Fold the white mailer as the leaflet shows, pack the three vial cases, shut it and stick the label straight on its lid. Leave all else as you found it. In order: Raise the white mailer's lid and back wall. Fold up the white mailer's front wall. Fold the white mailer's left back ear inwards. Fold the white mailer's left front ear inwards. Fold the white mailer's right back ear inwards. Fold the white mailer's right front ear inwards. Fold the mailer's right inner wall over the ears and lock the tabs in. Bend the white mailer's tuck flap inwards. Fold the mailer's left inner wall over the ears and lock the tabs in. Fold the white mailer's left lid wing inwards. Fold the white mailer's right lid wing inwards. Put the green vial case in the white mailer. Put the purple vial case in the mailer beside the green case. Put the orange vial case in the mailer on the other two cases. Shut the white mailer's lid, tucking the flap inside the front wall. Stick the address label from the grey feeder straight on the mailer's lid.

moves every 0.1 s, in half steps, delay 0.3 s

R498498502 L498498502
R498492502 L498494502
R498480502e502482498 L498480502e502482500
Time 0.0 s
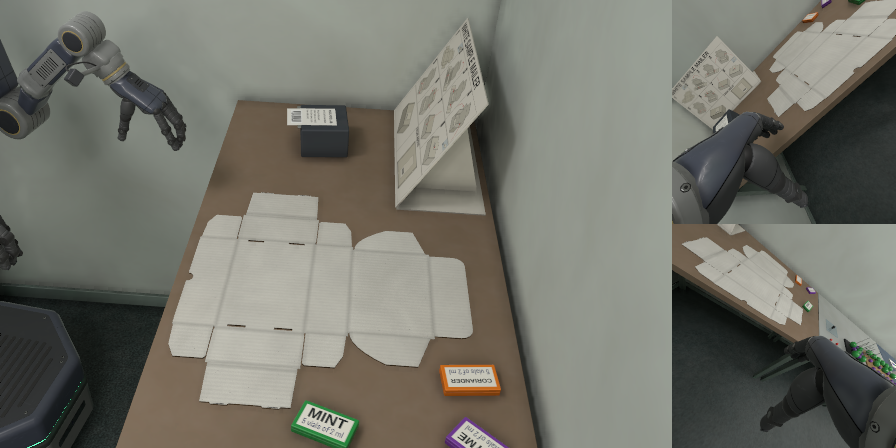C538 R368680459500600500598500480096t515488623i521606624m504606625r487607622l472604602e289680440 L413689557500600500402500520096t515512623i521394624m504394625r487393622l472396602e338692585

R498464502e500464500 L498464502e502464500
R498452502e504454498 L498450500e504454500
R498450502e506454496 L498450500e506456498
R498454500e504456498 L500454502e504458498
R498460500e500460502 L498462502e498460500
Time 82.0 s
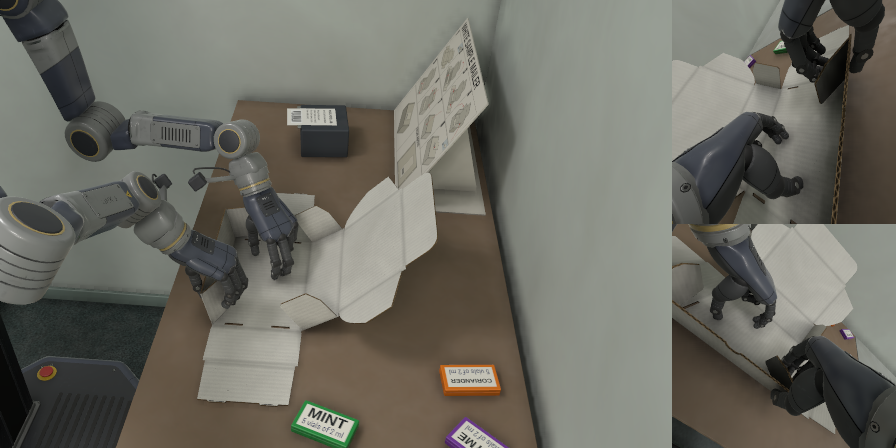C538 R458709468501600500600499504024t515526624i521565625m504566625r488562622l472565609e420625396 L478717498501600500439501579061t517494624i524418625m507418625r490460565l479461558e392678545

R502500506t500502500i500498500m500499500r500499500l500499500
Rt500503500i500498500m500499500r500498500l500499500
Ri500498500m500498500l500498500
Rt501504499i500498500
Rt501505499i500497500m500498500r500498500l500498500
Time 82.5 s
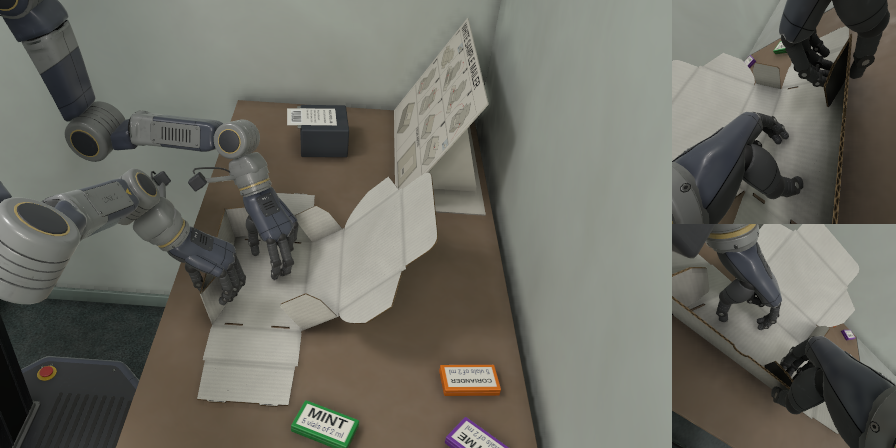C538 R458709470501600500600499504020t515527624i521562624m504564625r488560622l472562609e420626397 L478717498501600500439501579061t517494624i524418625m507418625r490460565l479461558e392678545

Rm500498500
hold
Rr500499500l500499500
Rt500502500r500499500l500499500
R504500502t500501500i500499500
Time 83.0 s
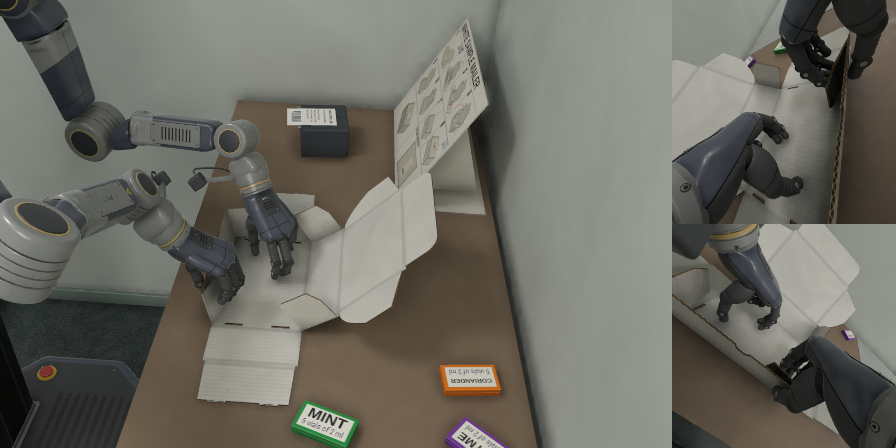C538 R458709470501600500600499504016t515529624i521560625m504561625r488557622l472559609e420626397 L478717498501600500439501579061t517494624i524418625m507418625r490460565l479461558e392678545

R508500502t500499500i500501500m500501500r500501500l500501500
R510502501t500498500i500502500m500502500r500503500l500503500
R510502501t500497500i500504500m500504500r500504500l500504500
R508500502t500497500i500504500m500505500r500505500l500505500
R508496502t500492500i500513500m500512501r500512500l499514500
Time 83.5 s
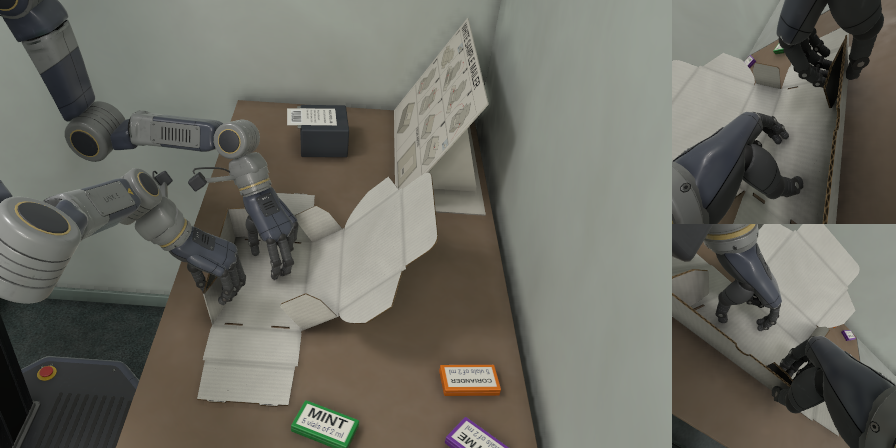C538 R459709470501600500600499504019t515527624i521561625m504561624r488557622l472559609e420626398 L478717498501600500439501579061t517494624i524418625m507418625r490460565l479461558e392678545

R510494501t500482500i500523500m500519501r500524500l499521501
R510490501t501480499i500524498l500516500
R506482502t501489500i500514499l502509500e506482502
R504476502t501500500i500501500l501506499
R506470502t500505500i500496501
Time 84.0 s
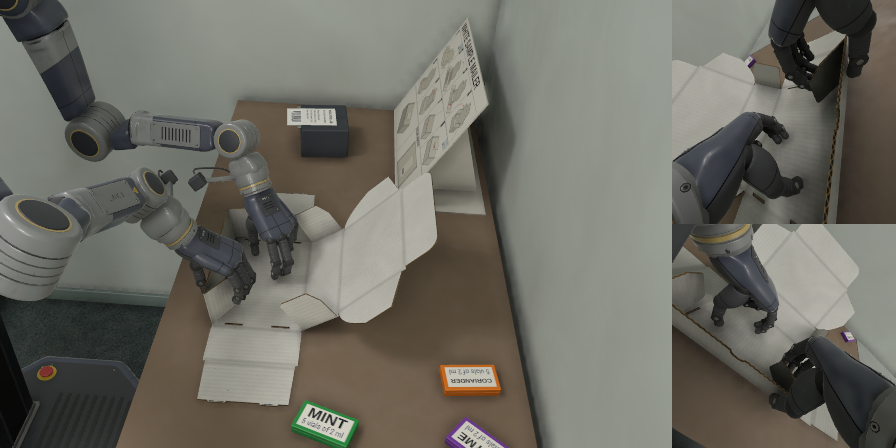C538 R461707470501600500600499504057t515510624i521584625m504580626r488580622l471580610e421625398 L478717498501600500439501579061t517494624i524418625m507418625r490460565l479461558e392678545

R506466500i500495501
R506460500i500498500m500499499r500496500l500496500
R502462500i500499500m500501500r500498500l500496500e502470494
R502474502m500501500r500501500l500501500
R502490502
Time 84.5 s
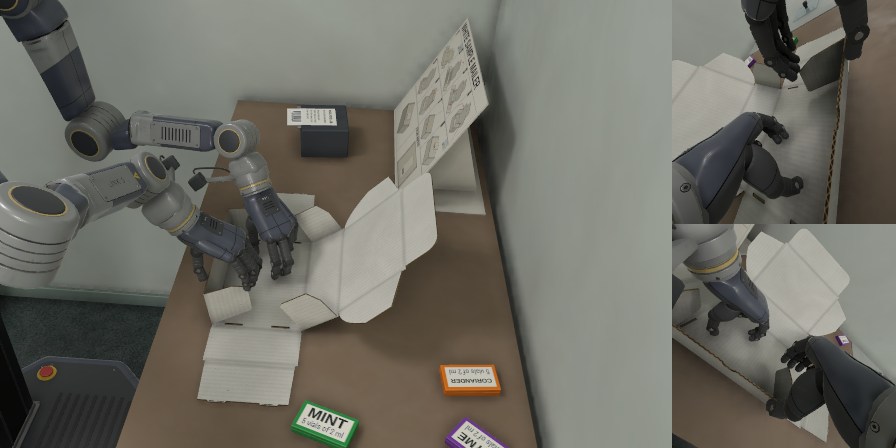C538 R462699470501600500600499504058t516510624i521584625m504583625r488583622l472585609e422619396 L478717498501600500439501579061t517494624i524418625m507418625r490460565l479461558e392678545

hold
hold
hold
hold
Rt500499501i500502501m500498499
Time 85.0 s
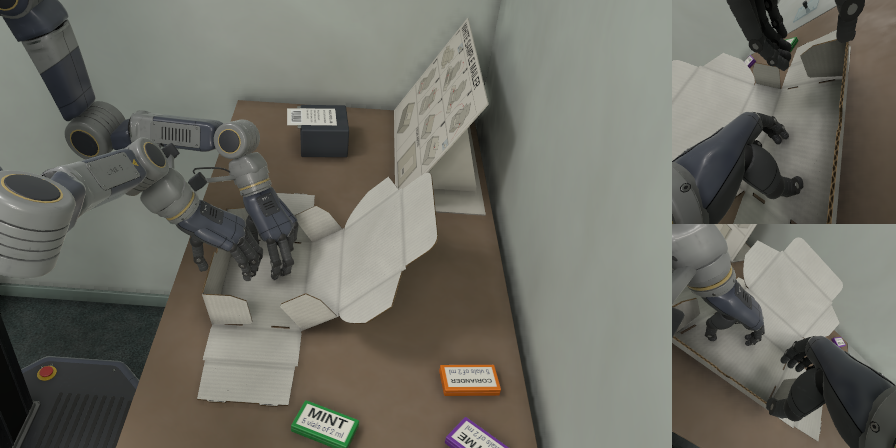C538 R462695470501600500600499504058t516510624i521583625m504584625r488584622l472586609e422616396 L478717498501600500439501579061t517494624i524418625m507418625r490460565l479461558e392678545

Rt499493501i498508501m500485493r500490497l501497500
Rt499485500i496515500m501466475r501471486l504477498
Rt500481499i495518498m502464458r502458462l507456480
Rt500484498i496514497m501477462r502469454l506458458
Rm501493475r502486461l503478456
Ri499503499m501498492l500497474
Ri500501500m500500495l500501489
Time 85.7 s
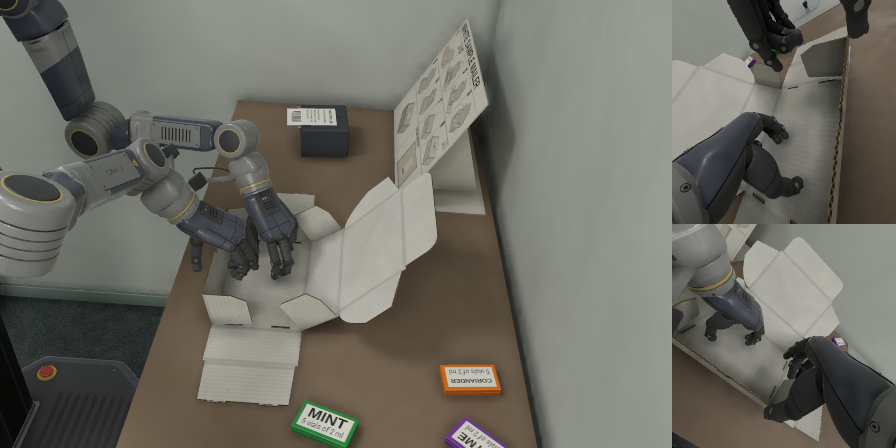C538 R462695470501600500600499504066t515493624i517601625m505547592r489546596l477550599e422616396 L478717498501600500439501579061t517494624i524418625m507418625r490460565l479461558e392678545

Rr500500497
hold
Rl500500498
R502502498500502502500t500504501i500490502l500500499
R505504476502514504500t500512501i500483499
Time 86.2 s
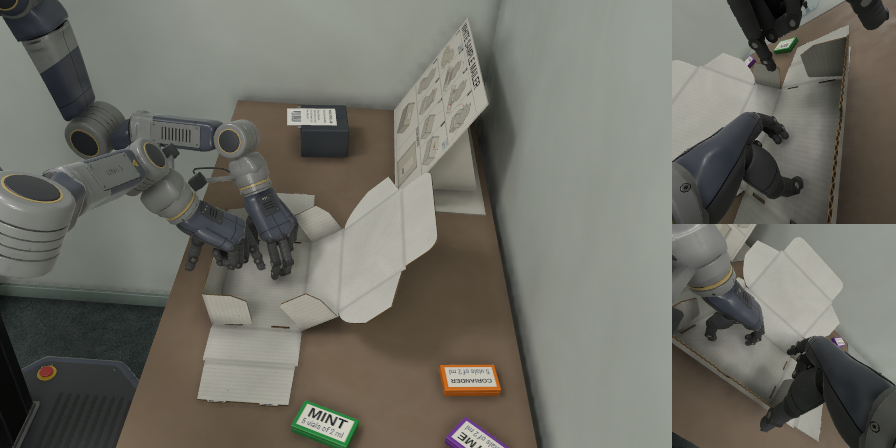C538 R462695470501600500600499504072t515487623i515606624m506544575r490540566l479539561e422616396 L478717498501600500439501579061t517494624i524418625m507418625r490460565l479461558e392678545

R507506453502528506500t500511501i500484497
R507508443502536506500t500512499i500487489e481504477
R506506442502536506500t500510494i500488484e481502479
R508506441502534506500t500512487i500494490e479502477
R508508441502534506500t501512484i501497493e479504479
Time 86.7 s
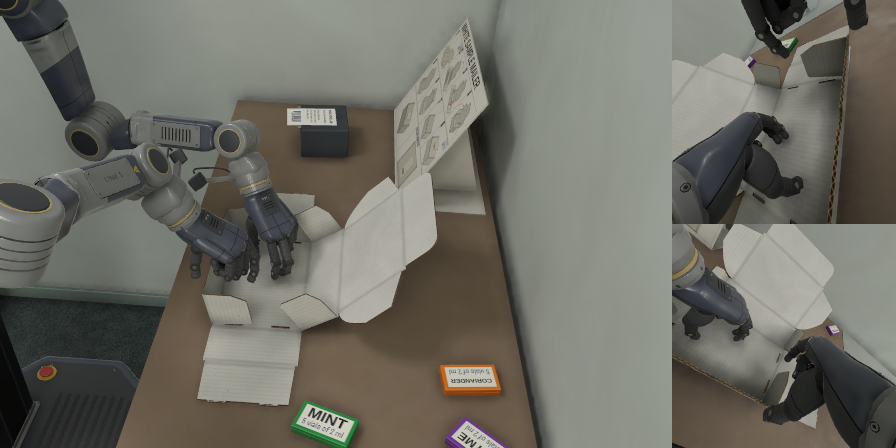C538 R463696461497600502599503486050t515500624i515586620m506544575r490540566l479539560e419617393 L478717498501600500439501579061t517494624i524418625m507418625r490460565l479461558e392678545

R508508441502536506500t500505491i500499498e481508485
R508508441502536506500t500502497i500500499e479506481
R509508443502534506500t499503500i500497499m500500499r500500499l500500499e483504487
R507508443502534508500t500502497i500499499r499500500l501500500e483504487
R507508443502536508500t500503500i500497499r500500499l500500499e483506487
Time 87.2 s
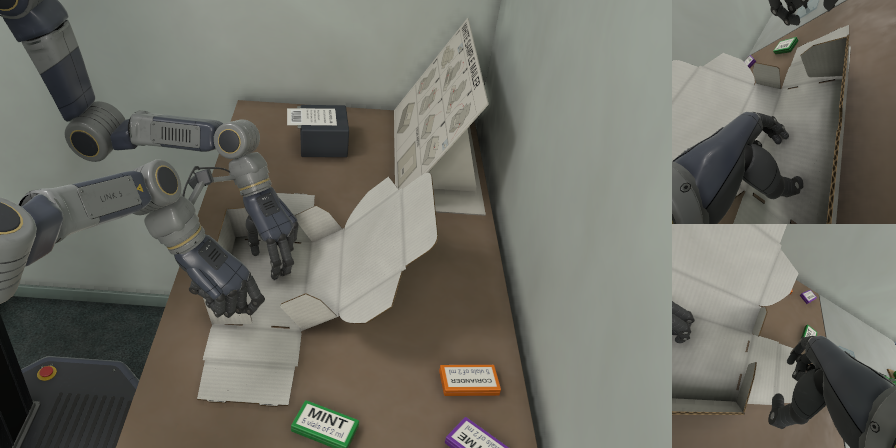C538 R465698445493600507589509455032t516514609i516578608m506544575r490540566l479539560e413618387 L478717498501600500439501579061t517494624i524418625m507418625r490460565l479461558e392678545

R507508443502536506500t501500498i500501500r500500501l500500501e485504489
R507512445502534506500m500500501
R505518452500534506500
R500530464500536504500t500500499
R497544476500536502500l500500499
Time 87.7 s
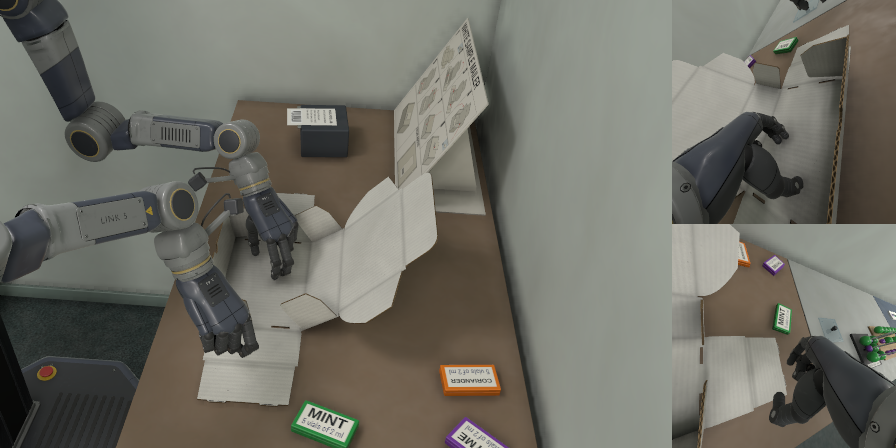C538 R467701427490599513565516426029t516516607i516577607m506544574r490540566l479539560e408620383 L478717498501600500439501579061t517494624i524418625m507418625r490460565l479461558e392678545

R495556488500536500500e505538516
R492556494500532500500e507538520
R494536500500520500500e505524514
hold
hold
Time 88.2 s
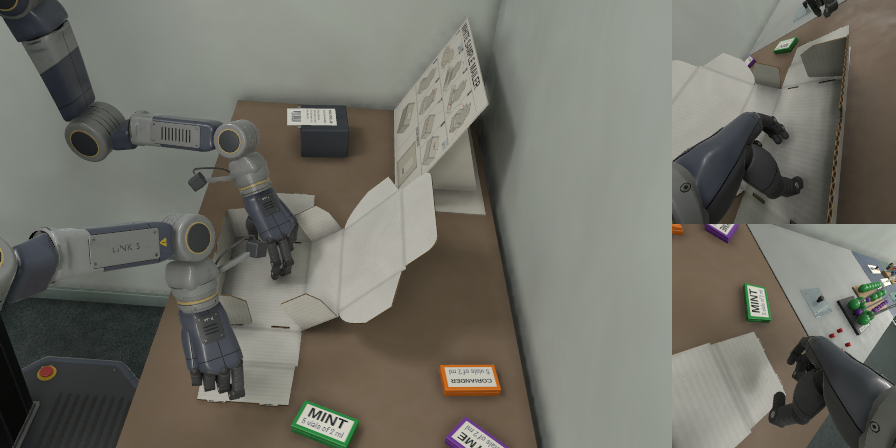C538 R465713423493598516540518410029t516517607i516578607m506544575r490540566l478539559e408629386 L478717498501600500439501579061t517494624i524418625m507418625r490460565l479461558e392678545

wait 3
R502498500
hold
R502500502
hold
hold
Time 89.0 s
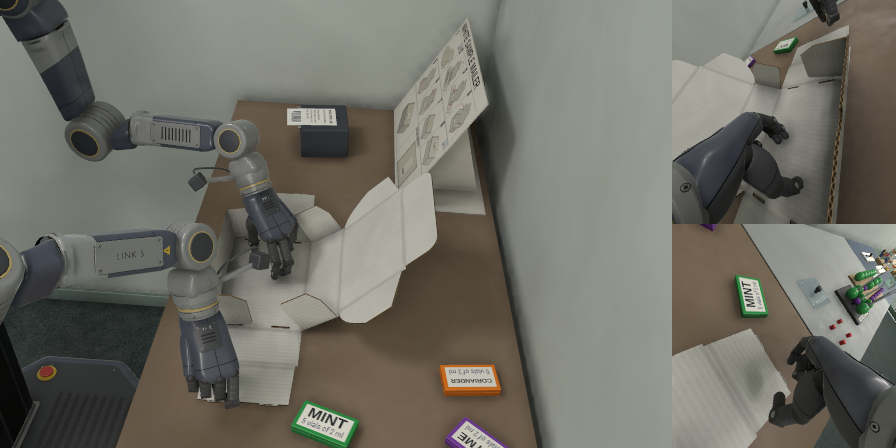C538 R465714423494598517538518409029t516517607i516578607m506544575r490540566l478539559e408630387 L478717498501600500439501579061t517494624i524418625m507418625r490460565l479461558e392678545

R500516504
R500530506
R500534508
R500530508
R501518512
R501506514
R501500516
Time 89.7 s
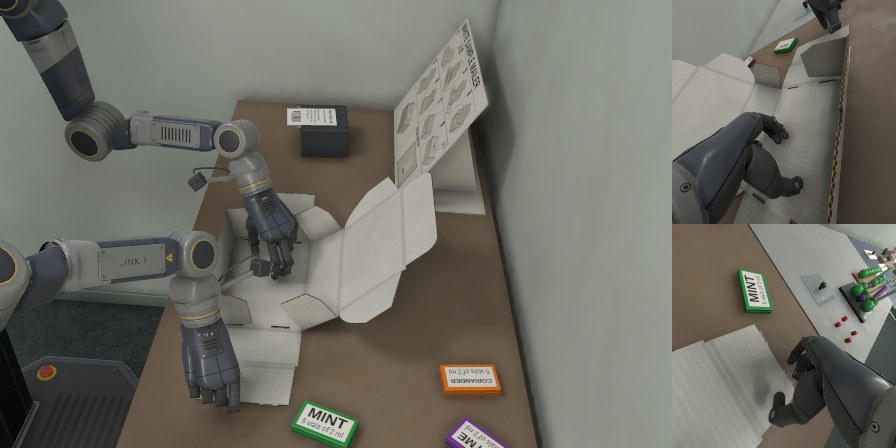C538 R465721424494598517538518409029t516517607i516578607m506544575r490540566l478539559e409634389 L478717498501600500439501579061t517494624i524418625m507418625r490460565l479461558e392678545

R501500516
R501500512
Ri500497500
hold
Ri501496500
